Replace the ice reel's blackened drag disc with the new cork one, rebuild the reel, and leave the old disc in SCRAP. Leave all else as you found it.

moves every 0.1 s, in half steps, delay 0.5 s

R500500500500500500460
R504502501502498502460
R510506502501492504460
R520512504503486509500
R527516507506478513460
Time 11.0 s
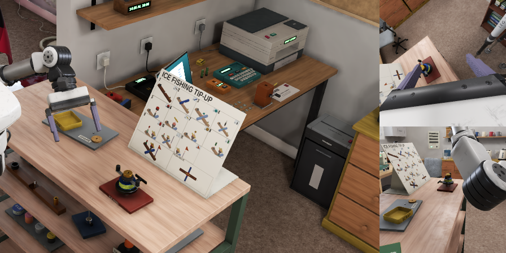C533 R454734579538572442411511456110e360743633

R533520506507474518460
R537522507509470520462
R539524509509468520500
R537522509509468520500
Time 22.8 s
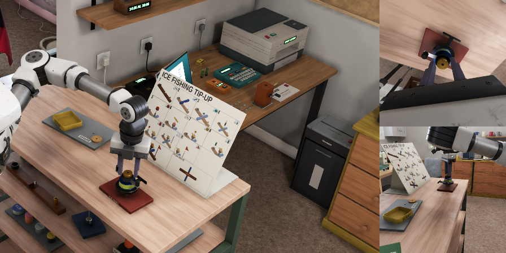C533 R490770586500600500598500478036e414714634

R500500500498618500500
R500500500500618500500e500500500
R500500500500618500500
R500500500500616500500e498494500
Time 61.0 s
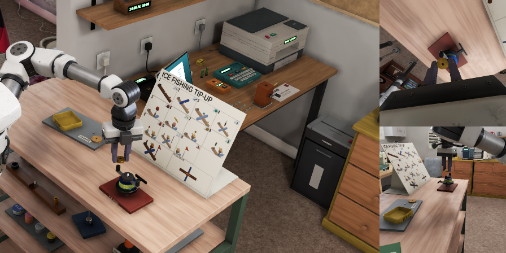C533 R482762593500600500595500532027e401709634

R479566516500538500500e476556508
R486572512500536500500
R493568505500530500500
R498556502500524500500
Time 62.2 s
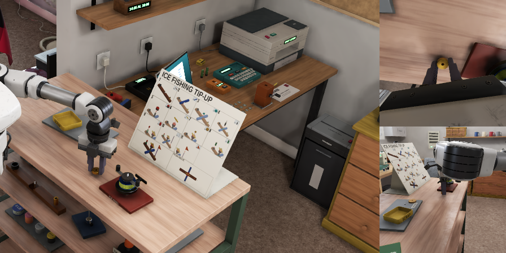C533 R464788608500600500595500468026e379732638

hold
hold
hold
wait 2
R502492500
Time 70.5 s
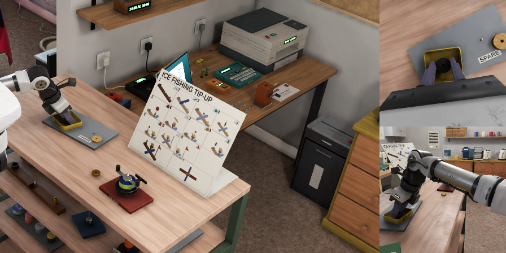C533 R430786675537587534568500426035e331751613

hold
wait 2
R500494500
R500480500
R509460496500496500500
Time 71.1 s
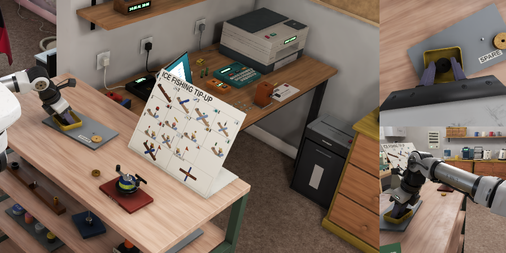C533 R430786675537587534568500426042e331752612

R521446486502490500500
R542450469500484500500
R562466452500480500500
R577482443500478500500
R582492440500476500500
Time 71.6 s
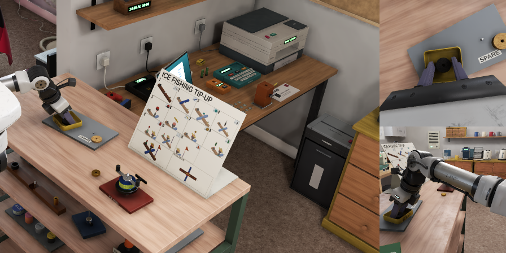C533 R430784675537587534568500426042e331751613

R578500441500478500500
R571508446500478500500
R554514459500482500500
R531522477500488500500
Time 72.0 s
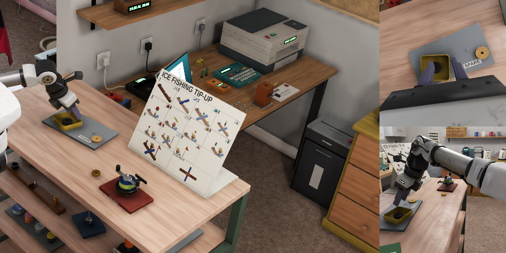C533 R438775669533587537575500433042e336743618

R512520490500494500500
R503512496
hold
hold
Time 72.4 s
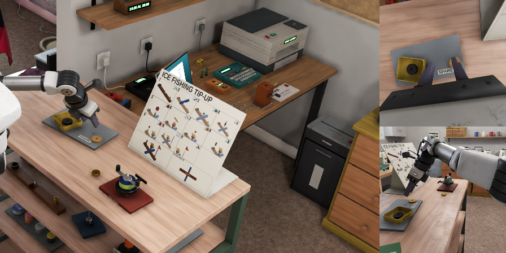C533 R454775657527587542584500446042e350738628

hold
R502510500500500500504
R504522501
R504530501
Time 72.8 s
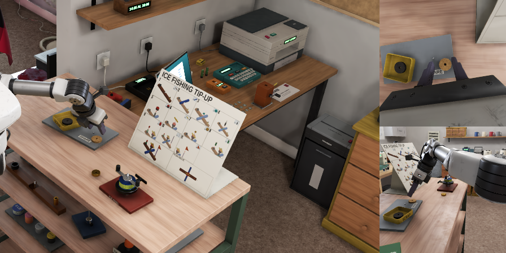C533 R459778654524587544587500451042e355738631

R502530500
R500528498
R500522500
R500512500
hold
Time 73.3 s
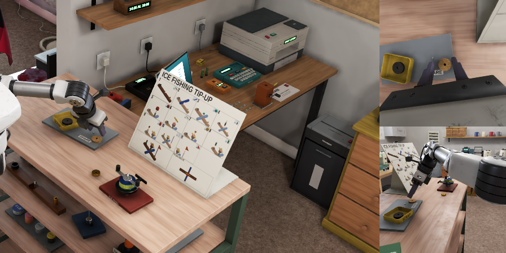C533 R459780654524587544587500451042e355739631

hold
R500500500500500500483
hold
hold
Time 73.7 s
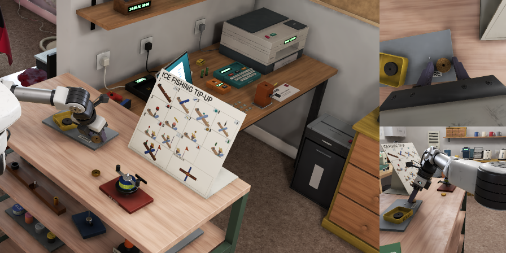C533 R459786654524587544587500451046e355742631

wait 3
R500498500
R500482500500500500494
R500464498
R507440485500506500500
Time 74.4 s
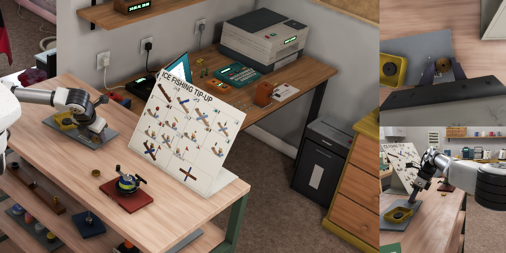C533 R459786654524587544587500451035e355742631

R516426468500512500500
R529428440500516500500
R541440420500518500500
R548456405500518500500
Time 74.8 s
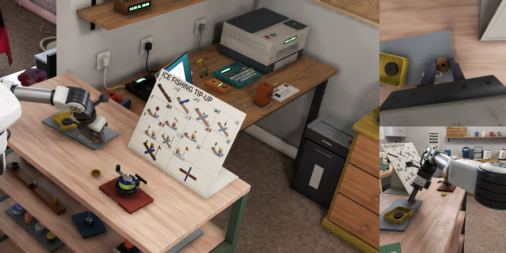C533 R459784654524587544587500451034e355742631

R548466401500518500500
R549476397500516500500
R551482397500516500500
R551484396498516500500
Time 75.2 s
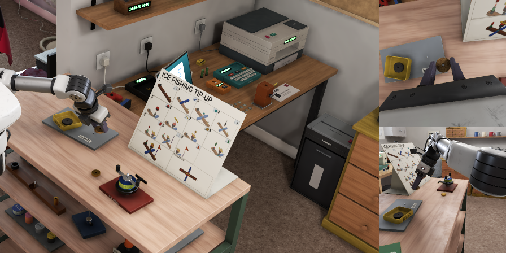C533 R463770645528586542583500444034e357735632

R551486396498516500500
R550488395500516500500
R549494397500516500500
R546502405500516500500e598486497
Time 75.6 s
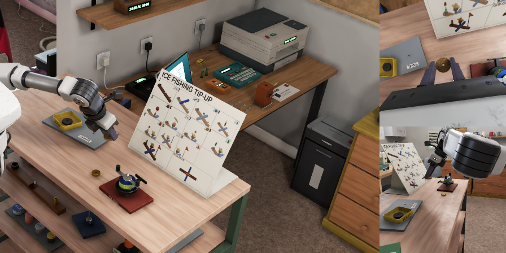C533 R474764624533586538575500434034e370728635

R542512416498516500500
R528522444498512500500
R513526472500508500500
R504518491
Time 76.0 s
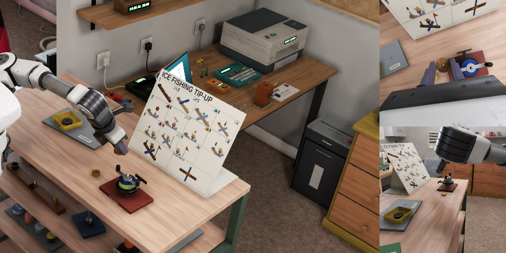C533 R484761603537586534567501426034e389721638

R500508498
hold
hold
R498504500
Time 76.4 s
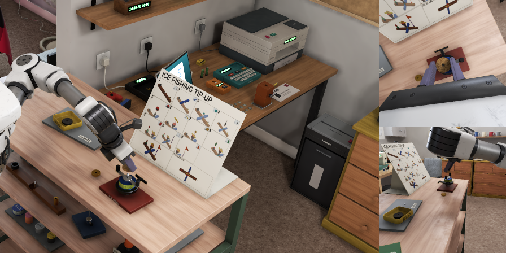C533 R491764588540587530560500420034e406719637

R498508500
R498512500
R500512500
R500514500
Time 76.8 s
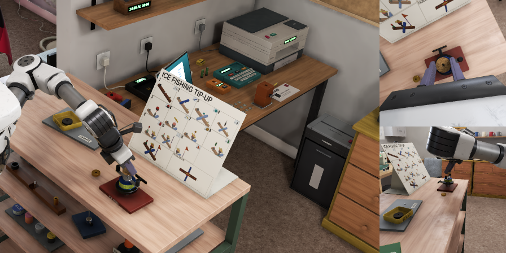C533 R492766587540587530559500419034e408720637

R500518500
R500518500
R500516500
R500512500
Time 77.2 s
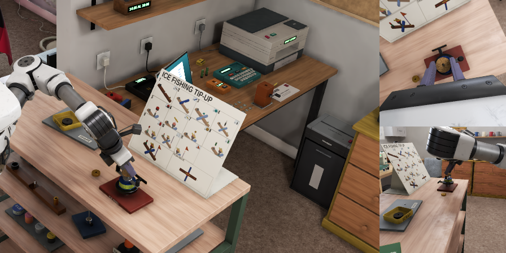C533 R491767587540587530559500419034e407721637

hold
R500502500
hold
R500502500500500500510
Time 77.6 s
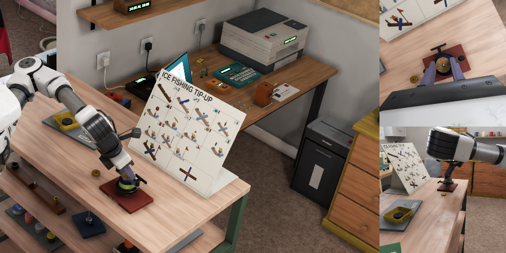C533 R491771587540587530559500419034e408722637

hold
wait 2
R500498500
R500484500
R497468504498500502500
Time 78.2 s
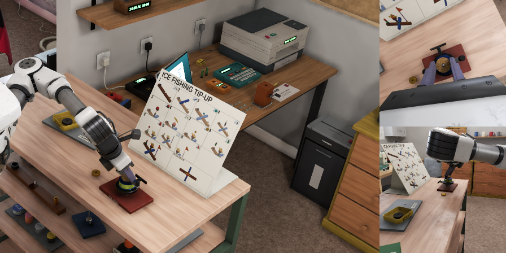C533 R491771587541586530559500420034e408723637

R483456513493494507500
R464456528488488512500
R443470547483484517500
R426488562480482521500
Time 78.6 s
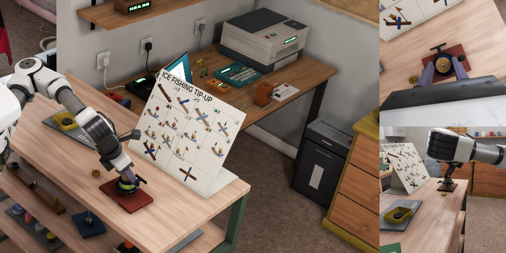C533 R491771587540586530559500420044e408723637

R419506567478480520500
R421522563478480520500e414540501
R436546549478480522500
R451566534477480524500
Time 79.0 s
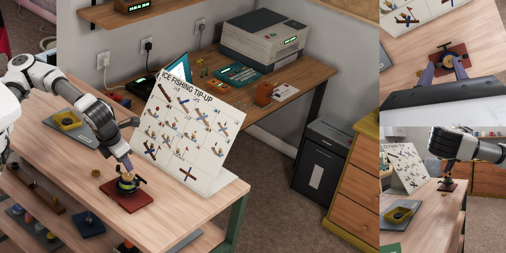C533 R488764590536589527562499422044e403720637

R468578519480482523500
R480580511483484517500
R491566503488488512500
R496544499493492507500
